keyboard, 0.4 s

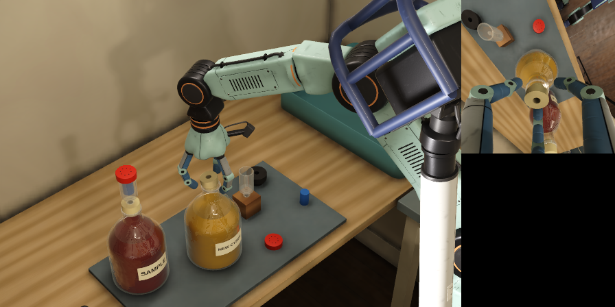R -69 1123 1232, 4 100 -2, -30 -1 -95, 59, tips 0 -38 146, 33 19 147, -33 19 146. Camera 2145, -2 65 76, 100 2 0

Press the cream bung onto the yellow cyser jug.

> a4 r6 k1 l5 x15 thumb 0 3 -1 index -5 -3 -1 middle 4 -2 -1
